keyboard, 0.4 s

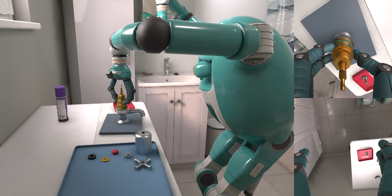R 81 45 1286, 0 100 0, 9 0 -100, 126, tips 0 -75 146, 12 74 147, -12 74 147. L -104 266 900, 0 100 0, -87 0 50, 32, tips 0 25 145, 12 -23 146, -12 -24 146. Base. Camera 374, 0 28 96, 100 0 0

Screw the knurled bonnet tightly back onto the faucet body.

L> e48 x15
